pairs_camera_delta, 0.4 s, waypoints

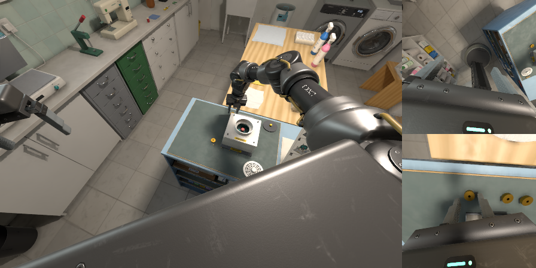R 202 -144 908, 0 53 85, 100 6 -4, 40. L -386 6 339, 0 53 85, 94 -29 18, 110. Base. Head -20 58. Camera 743, 0 -53 -85

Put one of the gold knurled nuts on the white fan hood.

R: position x=+1 y=+12 z=+20 rotation rx=+0.1 ry=+0.0 rz=+0.0 | L: position x=+0 y=+0 z=+0 | base forward=+0 left=+0 turn_left=+0.0 | head pan=+0.1 tilt=+0.0
